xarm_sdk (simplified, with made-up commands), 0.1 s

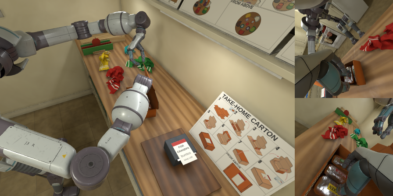R 733 50 924, 14 0 -99, 0 100 0, 58, tips 21 18 153, 30 96 154, 5 97 154. L 771 239 1087, 28 -40 -87, 89 44 9, 32, tips 21 -32 153, 30 -84 154, 6 -85 155. Base. Camera 594 -669 1659, 18 69 -70, 97 -23 2
right.set_servo_cartesian([733.3, 50.3, 924.2, -179.8, 7.8, -180.0])
right.set_gripper_position(417)
right.move_thumb(21.2, 17.7, 153.1)
right.move_index(30.0, 96.3, 154.5)
right.move_middle(5.4, 96.6, 154.5)
left.set_servo_cartesian([770.6, 238.9, 1086.5, 174.1, 28.6, 113.3])
left.set_gripper_position(230)
left.move_thumb(21.3, -31.7, 153.1)
left.move_index(29.7, -83.9, 154.3)
left.move_middle(5.7, -84.6, 154.6)
base.move(0.0, 0.0, 0.0)

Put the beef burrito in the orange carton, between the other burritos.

right.set_servo_cartesian([730.5, 45.7, 976.2, -179.8, 7.8, -179.5])
right.set_gripper_position(357)
right.move_thumb(21.2, 24.7, 153.1)
right.move_index(30.0, 91.3, 154.5)
right.move_middle(5.4, 91.6, 154.4)
left.set_servo_cartesian([770.6, 239.0, 1087.0, 174.0, 28.7, 113.3])
left.move_thumb(21.1, -32.2, 153.3)
left.move_middle(5.7, -85.0, 154.4)
base.move(0.1, 0.2, 0.0)
